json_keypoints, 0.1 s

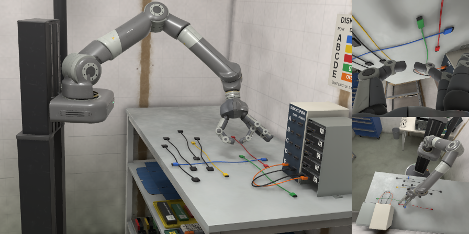R 671 -23 83, 11 -44 -89, 99 -3 14, 17, tips 0 -22 158, 30 123 158, 0 19 160, -30 124 157. Base. Camera 432 -1663 613, 0 97 -26, 100 2 5
{"arm": {"points": [657.5, 30.6, 189.4, 652.8, -22.1, 80.1, 689.4, -23.0, 85.2], "thumb": [0.0, -21.5, 158.0], "index": [30.3, 123.1, 158.5], "middle": [0.0, 18.8, 160.2], "ring": [-30.3, 124.1, 157.3]}, "base": [0.0, 0.0, 0.000]}

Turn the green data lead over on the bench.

{"arm": {"points": [661.0, 58.7, 193.6, 662.6, -3.9, 89.6, 699.0, 0.1, 94.3], "thumb": [0.0, -21.6, 157.5], "index": [30.3, 125.3, 156.9], "middle": [0.0, 18.6, 159.6], "ring": [-30.3, 123.8, 157.5]}}
